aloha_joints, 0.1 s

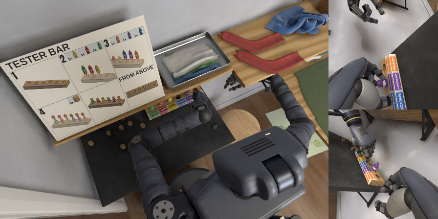R joints 2 52 6 81 118 -74 -73, 470 -386 72, 16 50 -85, 52 69 50, 10, tips 15 29 124, 15 65 125, 6 43 74, -10 40 66, -21 39 60. L joints 60 -1 -89 94 12 -74 21, 492 -166 73, 56 23 -80, -41 91 -2, 22, tips 15 -21 124, 15 -72 125, 6 -44 74, -10 -40 66, -22 -39 60. Torso joints 671. Base. Camera 98 219 1085, 38 -20 -90, -47 -88 0
[1.045, -0.016, -1.552, 1.644, 0.210, -1.290, 0.367, 0.23, 0.015, -0.021, 0.124, 0.015, -0.072, 0.125, 0.006, -0.044, 0.074, -0.010, -0.040, 0.066, -0.022, -0.039, 0.060, 0.026, 0.913, 0.111, 1.410, 2.062, -1.297, -1.277, 0.11, 0.015, 0.029, 0.124, 0.015, 0.065, 0.125, 0.006, 0.043, 0.074, -0.010, 0.040, 0.066, -0.021, 0.039, 0.060, 0.671, 0.000, 0.000, 0.000]

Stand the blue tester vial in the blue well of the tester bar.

[1.021, 0.026, -1.571, 1.747, 0.180, -1.350, 0.395, 0.22, 0.015, -0.021, 0.124, 0.015, -0.072, 0.125, 0.006, -0.044, 0.075, -0.010, -0.040, 0.066, -0.021, -0.039, 0.060, 0.026, 0.914, 0.111, 1.410, 2.062, -1.296, -1.277, 0.11, 0.015, 0.029, 0.124, 0.015, 0.064, 0.125, 0.006, 0.044, 0.074, -0.010, 0.040, 0.066, -0.021, 0.039, 0.060, 0.671, 0.000, 0.000, 0.000]
